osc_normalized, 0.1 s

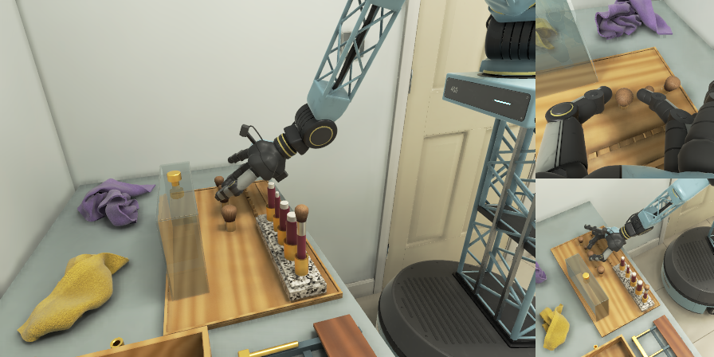R 824 137 73, 81 -7 -58, -9 -100 0, 39, tips 0 -33 176, 30 125 157, 0 30 178, -30 123 159. Base. Camera 697 876 417, 2 -92 -40, -100 -1 -4

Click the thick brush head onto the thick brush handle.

[0.002, 0.001, -0.011, 0.000, 0.000, 0.000, 0.48, 0.000, 0.000, 0.000, 0.000, 0.000, 0.000, 0.000, 0.000, 0.000, 0.000, 0.000, 0.000, 0.000, 0.000, 0.000]
